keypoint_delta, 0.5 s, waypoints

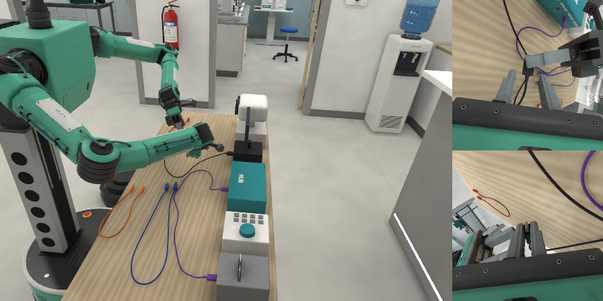R -122 665 1111, -28 66 70, -7 71 -70, 10. L -152 643 1144, 35 65 -68, -6 -71 -70, 36. Base. Camera 1573, 2 52 86, 100 -4 0

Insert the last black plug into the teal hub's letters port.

R500500500500508492501494506 L510523476502499500501499500 B500500500
